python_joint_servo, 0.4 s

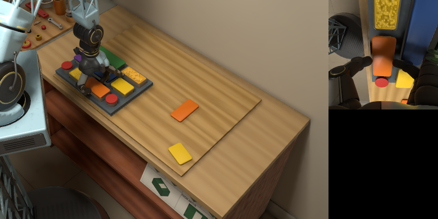R joints -47 45 0 134 13 2 3, 355 317 69, -1 0 -100, 86 51 -1, 51, tips 0 -41 164, 30 116 165, 0 34 160, -30 117 164. Torso joints 642. Base. Camera 280 -861 1243, 20 63 -75, 96 -28 2
arm.servo_j([-0.818, 0.782, -0.001, 2.339, 0.229, 0.029, 0.049])
arm.gripper.move(0.051)
arm.move_thumb(0.000, -0.041, 0.164)
arm.move_index(0.030, 0.116, 0.165)
arm.move_middle(0.000, 0.034, 0.160)
arm.move_ring(-0.030, 0.117, 0.164)
torso.move(0.642)
base.move(0.000, 0.000, 0.000)

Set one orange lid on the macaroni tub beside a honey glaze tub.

arm.servo_j([-0.790, 0.787, 0.026, 2.359, 0.228, -0.028, 0.048])
arm.gripper.move(0.049)
arm.move_thumb(0.000, -0.040, 0.165)
arm.move_index(0.030, 0.118, 0.163)
arm.move_middle(0.000, 0.032, 0.160)
arm.move_ring(-0.030, 0.119, 0.162)
